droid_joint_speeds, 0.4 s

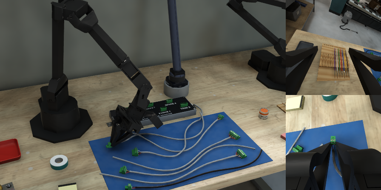R joints 54 7 130 -27 70 -16, 262 -340 29, 13 -55 -82, -99 1 -17, 9. L joints -45 -56 153 55 61 123, 282 487 193, 81 -20 -55, -3 -95 31, 66. Camera 1178 -603 785, -80 31 -52, 36 93 1

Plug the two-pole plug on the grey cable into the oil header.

[0.05, -0.07, -0.15, 0.30, 0.08, 0.50, 1.00, 0.00, 0.00, 0.00, 0.00, 0.00, 0.00, 0.00]
